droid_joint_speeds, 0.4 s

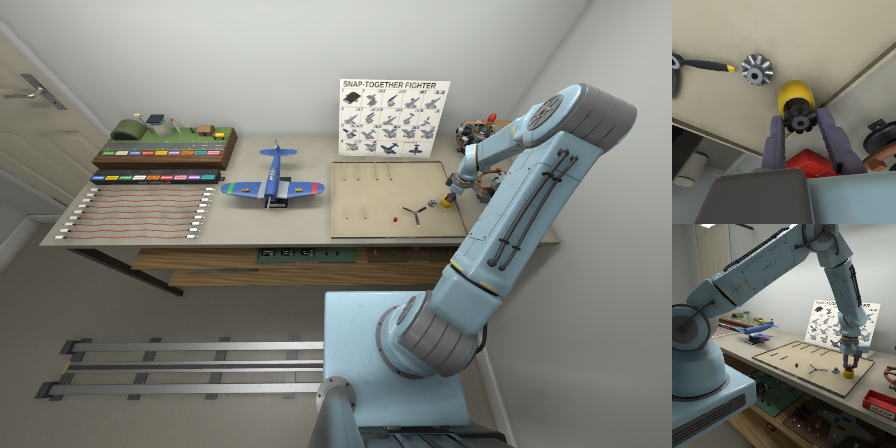R joints 38 49 15 100 -31 40 -72, 532 -248 62, 0 0 -100, 77 -64 0, 33. Torso joints 549. Base. Camera 9 185 722, 53 0 -85, -1 -100 0

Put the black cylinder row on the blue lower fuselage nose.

[-0.02, -0.04, 0.02, 0.12, 0.03, -0.16, 0.08, 1.00, 0.000, 0.000, 0.001, 0.000]
